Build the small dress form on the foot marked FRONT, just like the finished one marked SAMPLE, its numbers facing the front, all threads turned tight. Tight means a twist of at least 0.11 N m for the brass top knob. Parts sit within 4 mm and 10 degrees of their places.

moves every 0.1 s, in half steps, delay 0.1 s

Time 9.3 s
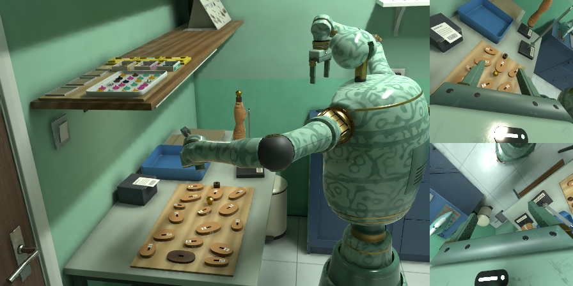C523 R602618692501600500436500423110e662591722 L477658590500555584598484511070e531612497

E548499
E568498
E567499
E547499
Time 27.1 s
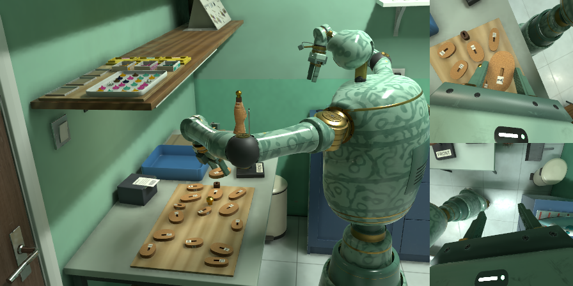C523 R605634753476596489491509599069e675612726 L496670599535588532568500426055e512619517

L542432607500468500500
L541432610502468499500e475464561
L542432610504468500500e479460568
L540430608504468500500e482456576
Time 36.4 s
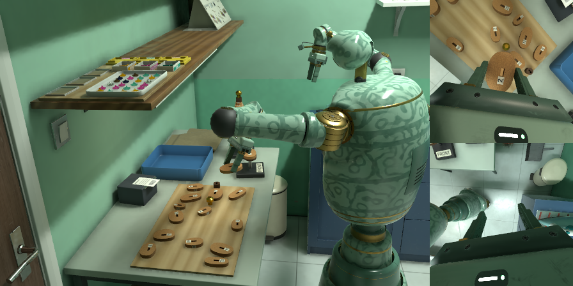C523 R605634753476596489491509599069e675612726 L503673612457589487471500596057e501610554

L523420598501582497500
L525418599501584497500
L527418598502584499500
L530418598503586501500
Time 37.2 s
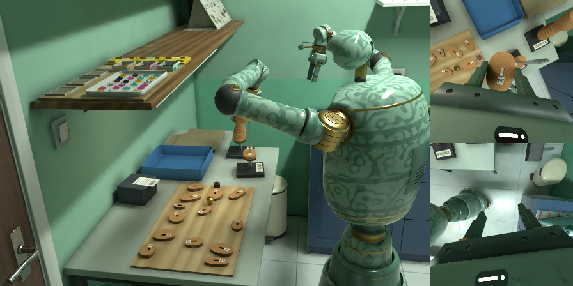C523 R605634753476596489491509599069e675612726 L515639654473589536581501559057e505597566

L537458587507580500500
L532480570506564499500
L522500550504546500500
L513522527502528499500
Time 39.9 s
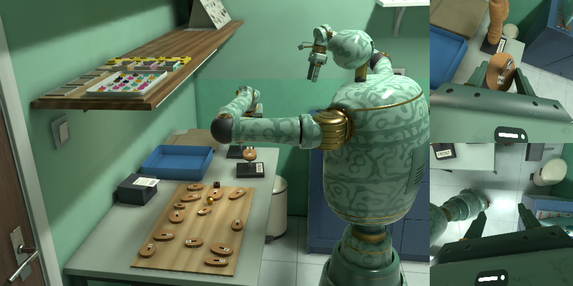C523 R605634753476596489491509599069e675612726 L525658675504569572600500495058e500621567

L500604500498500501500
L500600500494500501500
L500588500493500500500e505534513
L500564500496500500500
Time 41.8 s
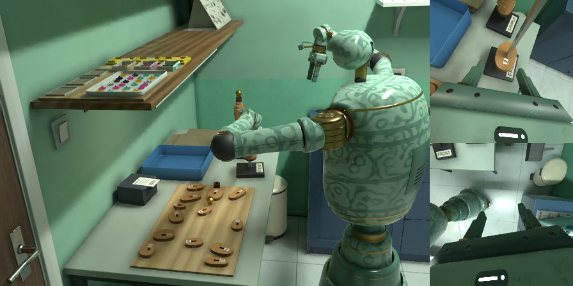C523 R605634753476596489491509599069e675612726 L521676660497575566600499506070e500631555

L444506463467422491500e499460545
L441512463471410489500e500468547
L447516461477406488500e502480547
L450518462485404490500e503488540
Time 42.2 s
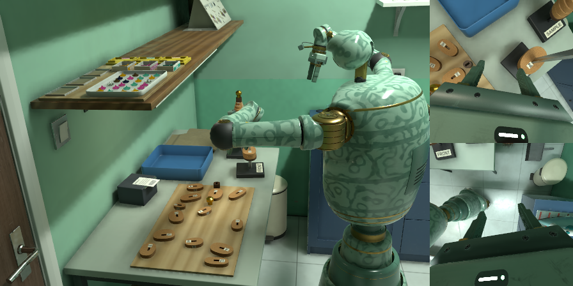C523 R605634753476596489491509599069e675612726 L510678653473588540582499558070e500624562

L454520462490404492500
L458520460495402496500
L461520458497402499500e504496530
L463520457499404505500e506482534
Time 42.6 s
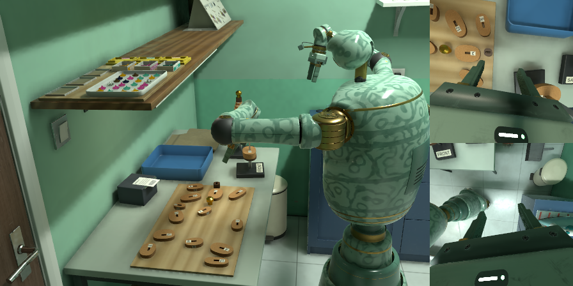C523 R605634753476596489491509599069e675612726 L501682645460591511526500597070e500623569

L465520456499406510500e508472537
L467520452496406514500e510478541
L469520451493406516497e511490542
L472520449488408519500e513500546
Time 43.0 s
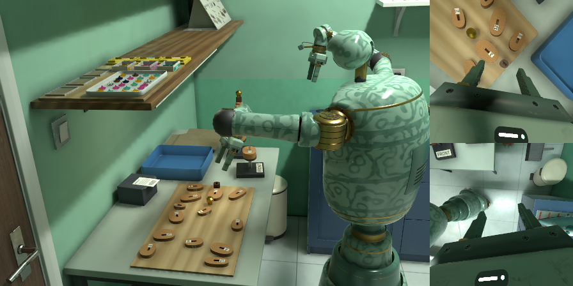C523 R605634753476596489491509599069e675612726 L493686635457588480458500591070e502620577

L476520447483408519500
L483524447478412518500
L487528450477418516500e520520553
L491534461478436513500
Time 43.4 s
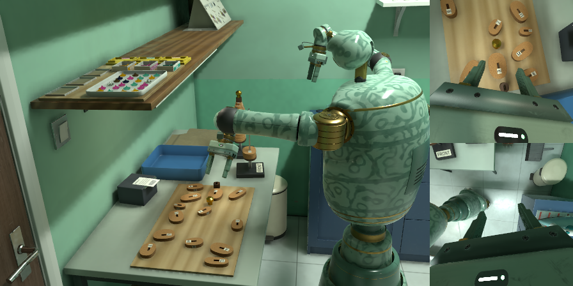C523 R605634753476596489491509599069e675612726 L489691624472578444411501546067e505622586

L496538474483456507500
L499548487490478503500
L499548494
L501534497500500500500
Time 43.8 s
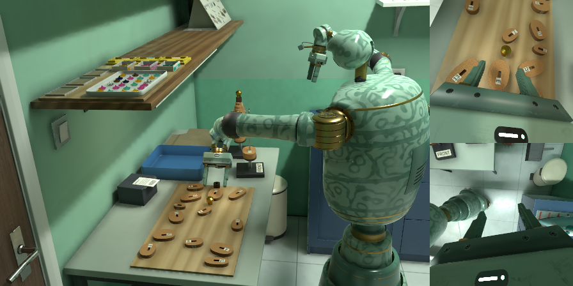C523 R605634753476596489491509599069e675612726 L488700620486571430402500519067e508628594

L502514499
hold
L500500500
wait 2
L502514499
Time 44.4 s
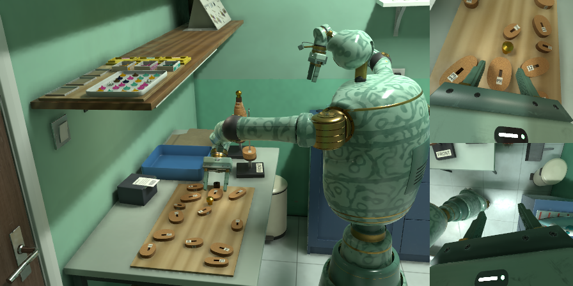C523 R605634753476596489491509599069e675612726 L488704620486571431402500520067e509632595

L502526499
L502526499
L500514500500500500485
hold
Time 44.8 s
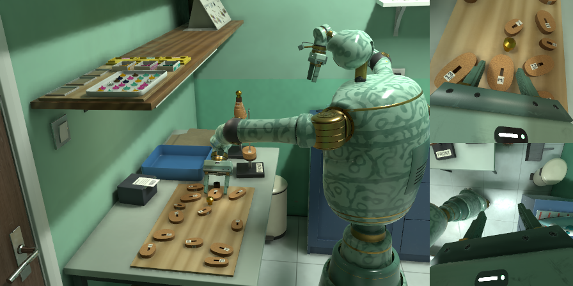C523 R605634753476596489491509599069e675612726 L488708620486571431402500520067e510635596

hold
hold
L499496498500500500495
L499472498
L500444500
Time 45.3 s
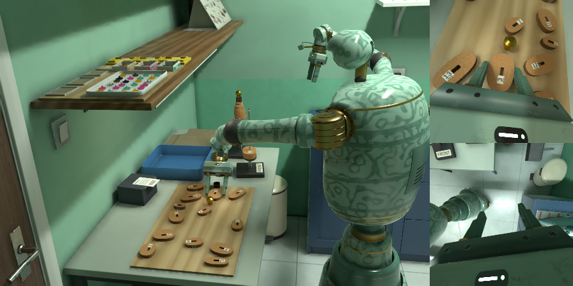C523 R605634753476596489491509599069e675612726 L488708620486571431402500520055e510635596

L502422503503508501500
L503412510506522499500
L505406520510544494500
L507406531514566492500
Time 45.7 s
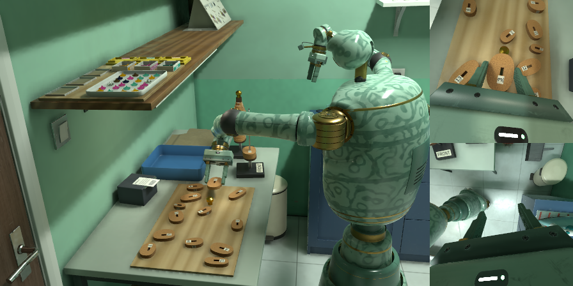C523 R605634753476596489491510599069e675612726 L488694621481572434404499527055e507624592

L513408541513582490500
L520410551510590489500
L526414556507594491500
L530418559505594492500
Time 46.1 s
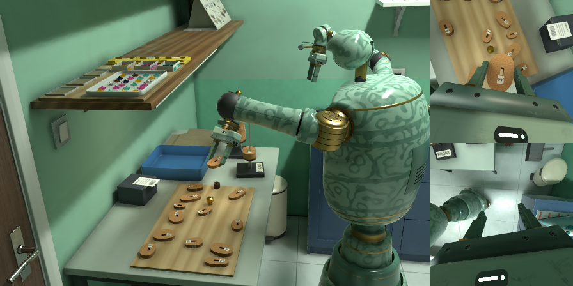C523 R605634753476596489491510599069e675612726 L491675629455579459433500574055e506607584

L535420560501596495500
L538422561501594497500
L541422562502596499500
L543422561502596499500
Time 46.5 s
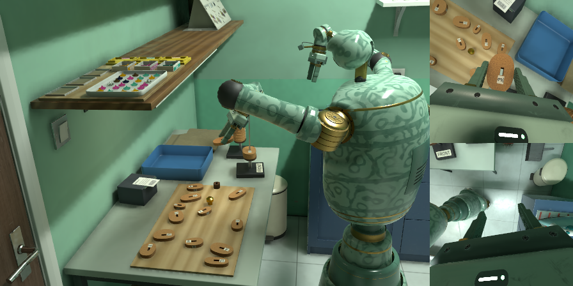C523 R605634753476596489491510599069e675612726 L498658642442582497496500600055e507596576

L545424561501596502500
L547426560503594505500
L551430563508596505500
L554436561510596506500
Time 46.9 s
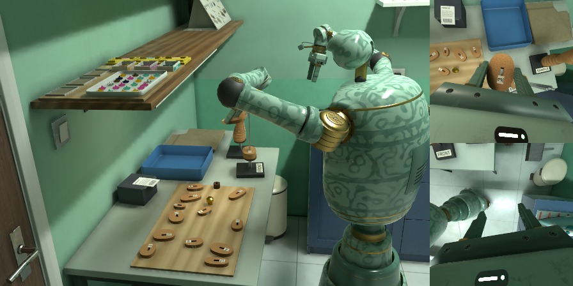C523 R605634753476596489491510599069e675612726 L507642654452580536561501579055e507593568

L555448563514594504500
L555462563515588503500
L548480558514576501500
L538498545512558500500
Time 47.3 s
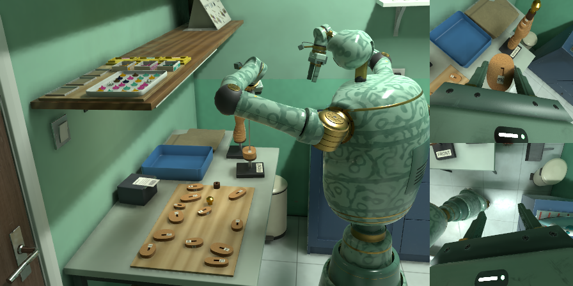C523 R605634753476596489491509599069e675612726 L519630667484575564597500524055e504598564

L522520526508534498500
L513534513503516498500
L505532504502504499500
L504520502
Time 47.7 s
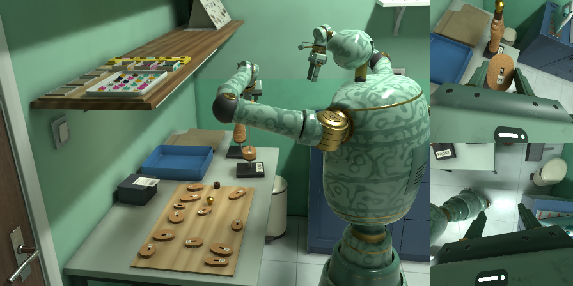C523 R605634753476596489491509599069e675612726 L525633674504571570600500495055e502605566

L501510502
hold
hold
hold
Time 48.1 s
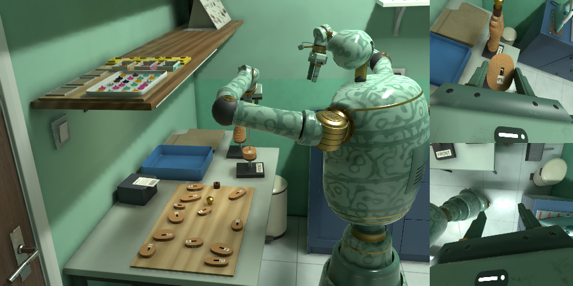C523 R605634753476596489491509599069e675612726 L525636674504571571600500495055e502606567

L501502502
L503504505
L504512502
L503520501
L501526497
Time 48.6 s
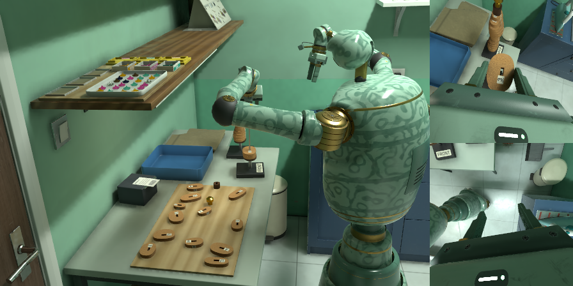C523 R605634753476596489491509599069e675612726 L525638675504571570600500495055e502607568

L501528497
L502536499
L500548500
L500572500
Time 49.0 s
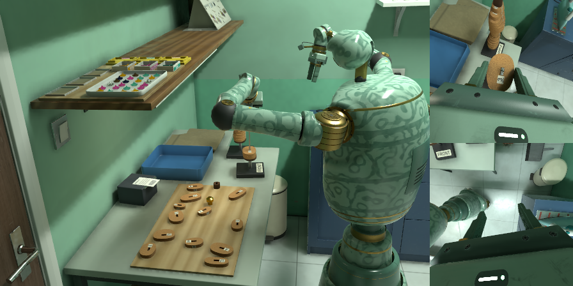C523 R605634753476596489491509599069e675612726 L526645675504571571600500495056e501610567

L500594500
L500608500e496552505
L500610500e498554504
L500606500e499556503
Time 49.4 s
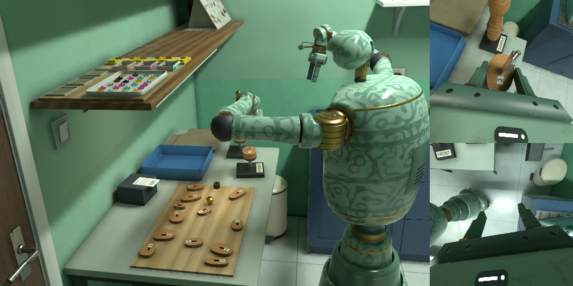C523 R605634753476596489491509599069e675612726 L525665675504571571600500495056e500620568

L499592498
L501570497
L501542497500500500513
L500518500
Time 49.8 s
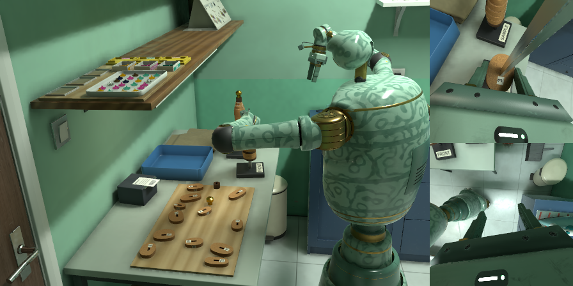C523 R605634753476596489491509599069e675612726 L525682676504571571600500495055e501631569

hold
hold
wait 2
L499494475
L499490447
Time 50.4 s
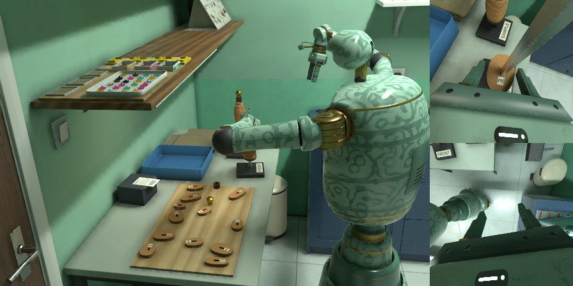C523 R605634753476596489491509599069e675612726 L525684676504571571600500495069e501632569

L496484421
L495484408
L485492400497496499500e505482402
L473502395495492499500
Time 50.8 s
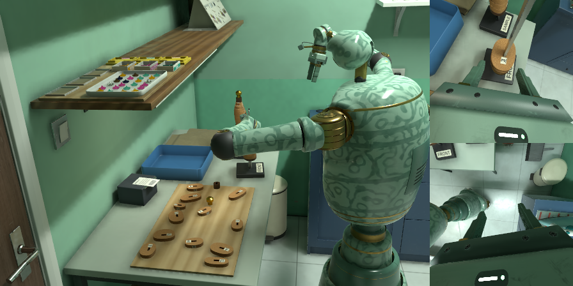C523 R605634753476596489491510599069e675612726 L524681661503571571600500495069e500631554

L460510389491488501500
L450518388488484500500
L445524386488480500500
L445528386489478497500
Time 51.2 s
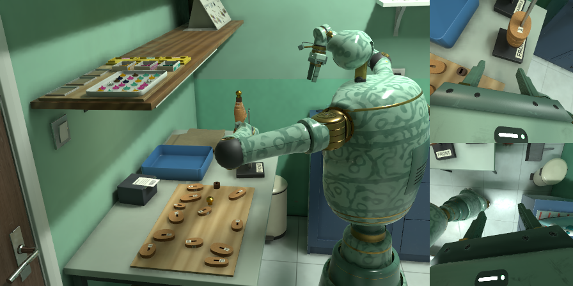C523 R605634753476596489491510599069e675612726 L516683639497574567600500503069e504628532

L445528386489476497500
L446526388487476498497
L449526386488474500500
L453524384490472499500
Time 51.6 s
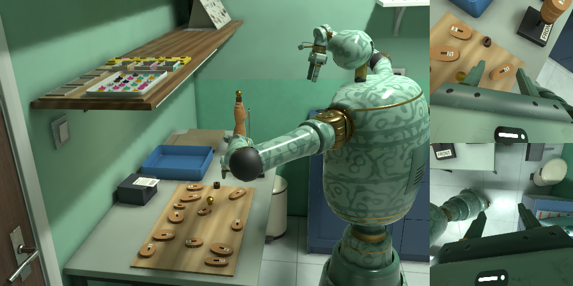C523 R605634753476596489491510599069e675612726 L505688616488579560598500520066e515628512

L458520381491470496500
L461518379491468496500e573490434
L469514377492466498500e579494437
L475510375494464497497e588498441
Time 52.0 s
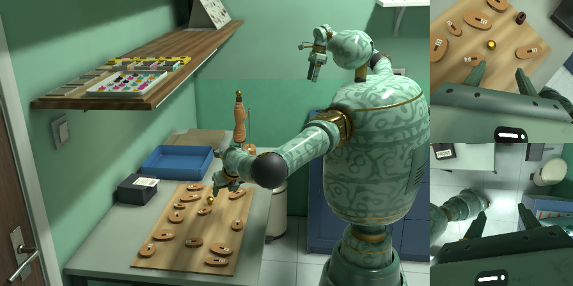C523 R605634753476596489491509599069e675612726 L495693591478583552592500540066e529626497

L480504375495462499500e589492450
L486504374495460499500e590488456
L492500375496458498500e591488465
L496498375498458497500e592490471
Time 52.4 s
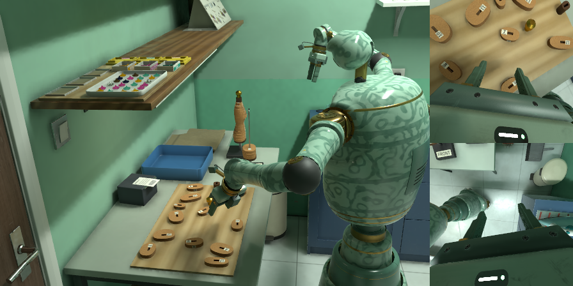C523 R605634753476596489491509599069e675612726 L491694565467585541577500563063e548624486

L499500380496460498500
L500504393497462499500
L502516420497472499500
L501530451499482498500
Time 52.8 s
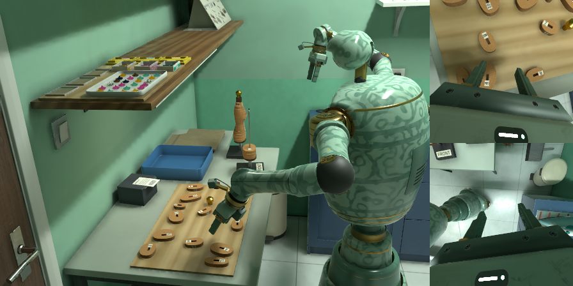C523 R605634753476596489491509599069e675612726 L491695540458586528556500583063e566622481

L502542476
L499544491
L501530497
L500514500
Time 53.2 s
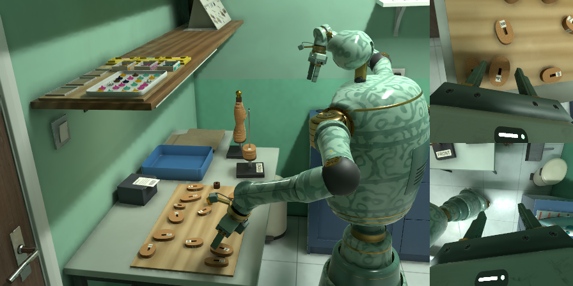C523 R605634753476596489491509599069e675612726 L491703533456587525549500587063e567623481

hold
hold
hold
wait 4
L501514502
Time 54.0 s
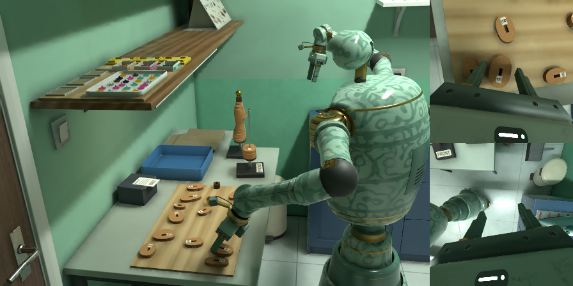C523 R605634753476596489491509599069e675612726 L491704533456587525549500587063e566624481

L503526501
L503524501
L502514499500500500485
hold
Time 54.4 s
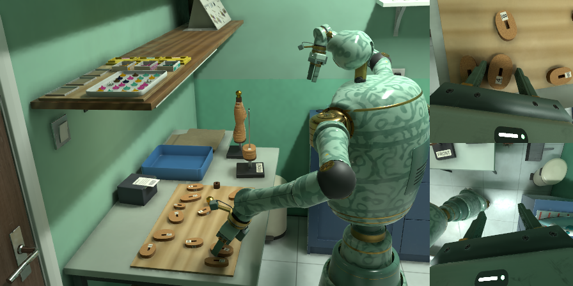C523 R605634753476596489491509599069e675612726 L491708534456587525549500587063e565626481

hold
L500500500
L500496500
L500474500500500500495e511496498
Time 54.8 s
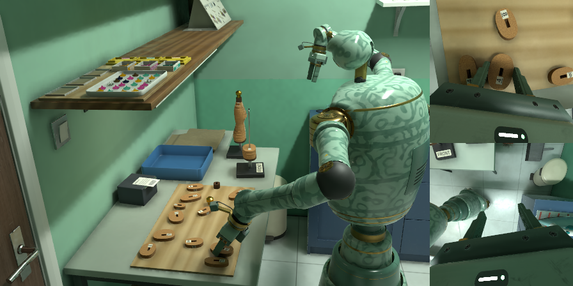C523 R605634753476596489491509599069e675612726 L491709534456587525549500587051e565626481

L501448502e520486498
L498426513500504500500e513476499
L497420530499508498500
L492422558498516497500
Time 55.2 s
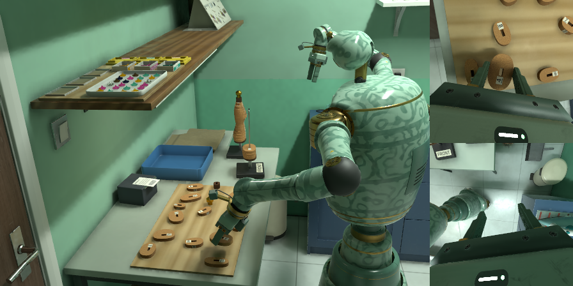C523 R605634753476596489491509599069e675612726 L491697535457587525551500586050e568623481

L490432585497524495500
L489438608497530495500
L492444616498534497500
L498444619499534498500e408514533
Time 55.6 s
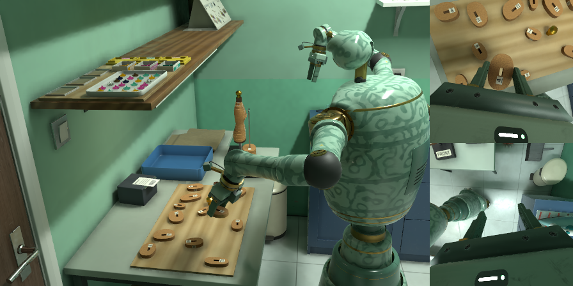C523 R605634753476596489491509599069e675612726 L489683554465589530565500576050e557619483

L503446619499532498500
L508444620500532500500
L515446621503532501500
L522444617504530502500
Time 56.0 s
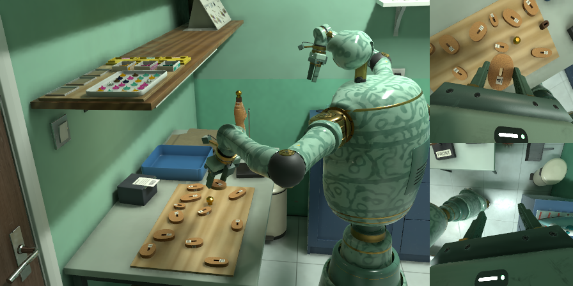C523 R605634753476596489491509599069e675612726 L490672579474589536581500558050e537621491

L528442616505528501500
L532444613505528501500
L535444614505528501500
L535444611506526503500e433492591
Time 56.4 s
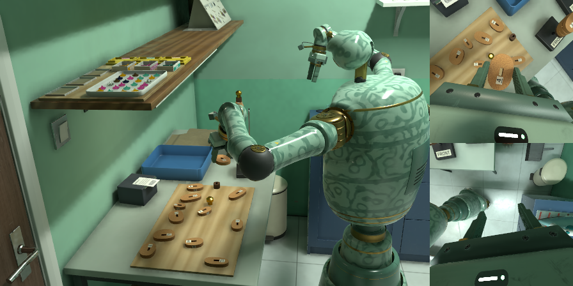C523 R605634753476596489491509599069e675612726 L496660603481588544592500540050e519623506

L538442612505524501500e438482596
L540442611505522501500
L541444610504522502500
L542444610503522501500
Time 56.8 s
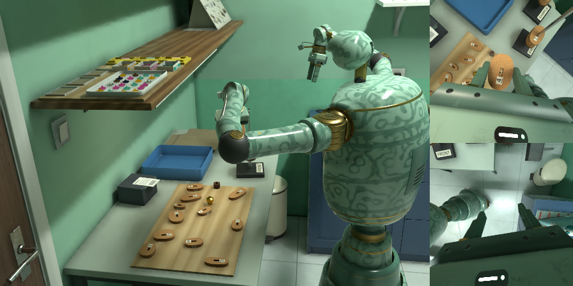C523 R605634753476596489491509599069e675612726 L504648626488586549597500524050e506621527

L544444611503520501500
L545446613503520501500
L547448612503520501500
L547454612502518499500
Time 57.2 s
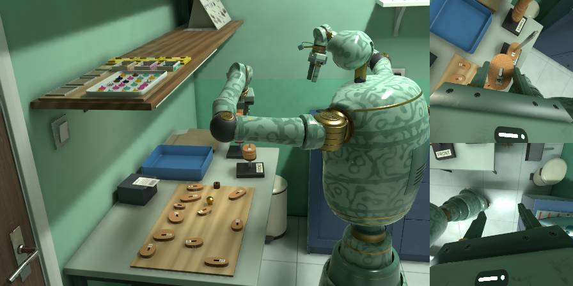C523 R605634753476596489491509599069e675612726 L514637650495586551600500509050e500614552

L548464609502516499500
L542478596500516500500
L535494575498512501500
L519516544
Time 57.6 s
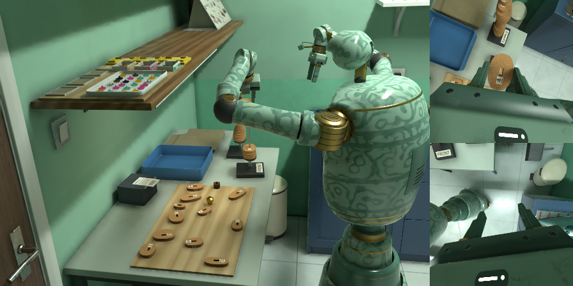C523 R605634753476596489491509599069e675612726 L523631671502587550600499497050e503608576

L508530518501502502500
L502530503
L501518497
L501508497
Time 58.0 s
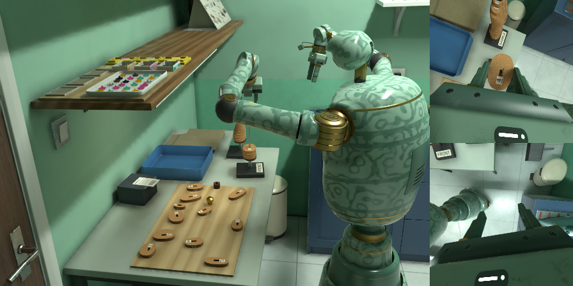C523 R605634753476596489491509599069e675612726 L525636676502587550600500495050e505610582

hold
L500500500
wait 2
L501500497
hold
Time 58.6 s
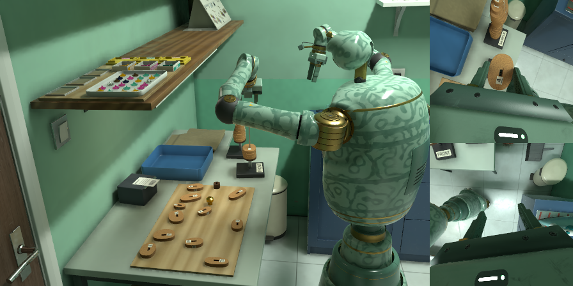C523 R605634753476596489491509599069e675612726 L525636676502587550600500495050e504611582

hold
L503500498
L505504497
L503512498
L502520499
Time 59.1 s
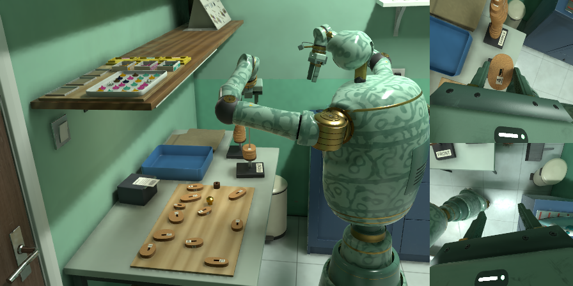C523 R605634753476596489491509599069e675612726 L526637675502587550600500495050e504611582

L502526499
L502530499502502499500
L500532500509502499500
L500540500521500500500
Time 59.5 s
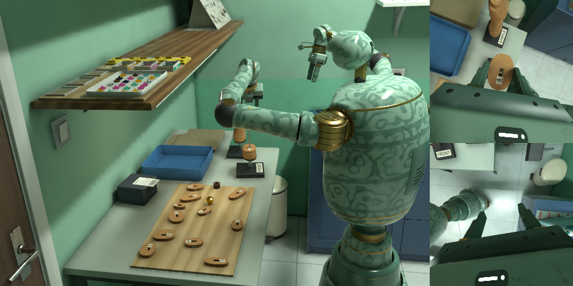C523 R605634753476596489491509599069e675612726 L526642675503586550600500495051e503614581

L498556501538500498500
L500574500549500497500
L501590497535500496500
L502600499
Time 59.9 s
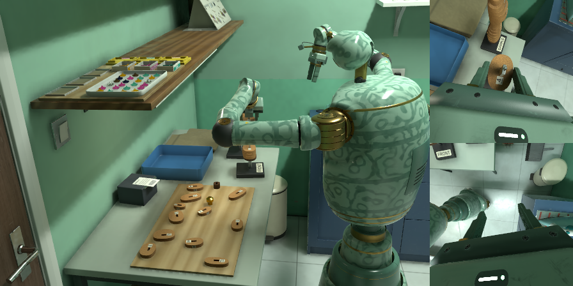C523 R605634753476596489491510599069e675612726 L526654675503572569600501495051e501630571

L501604502498500501500
L500598500494500501500
L499572498
L499544498497500499513
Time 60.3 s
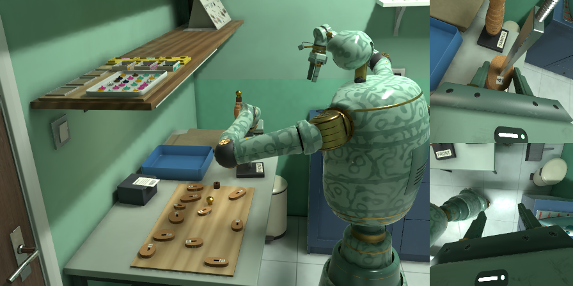C523 R605634753476596489491509599069e675612726 L526674676504570572600500495051e502644567

L502520499498500501500
hold
hold
hold
